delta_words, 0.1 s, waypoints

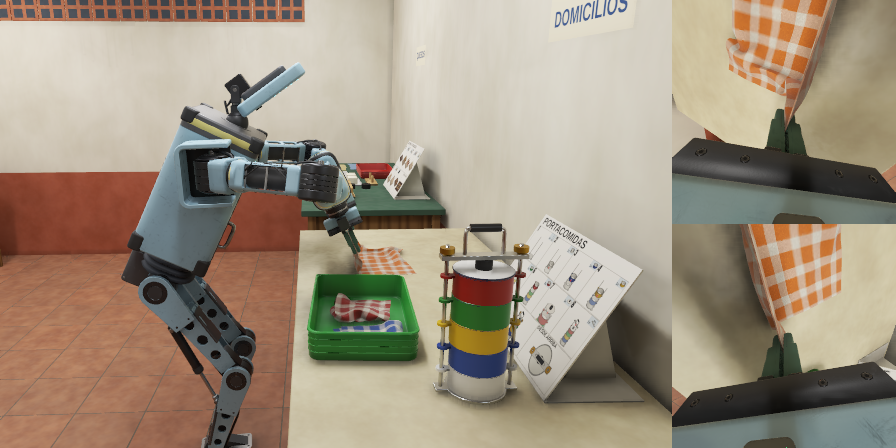R 61 494 1581, 42 90 -7, 91 -42 6, 2. L 51 492 1838, 42 90 13, -90 43 -6, 2. Base. Camera 580, 0 25 97, 100 0 0

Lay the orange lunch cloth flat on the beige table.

R left 28 down 20 away 1 tipright 2 open 3 L left 28 down 20 away 1 tipright 2 close 2 B500500500
